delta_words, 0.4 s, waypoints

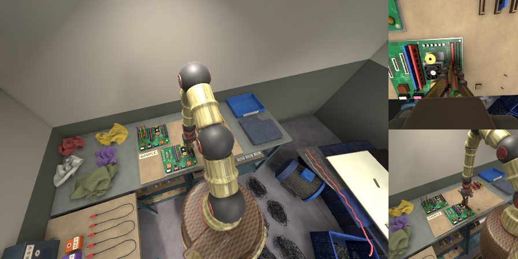R -33 977 538, -1 100 1, 95 0 30, 4. Base. Camera 1045, 0 81 59, 100 0 0

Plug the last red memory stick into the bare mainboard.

R left 1 down 23 near 2 tipaway 0 close 4
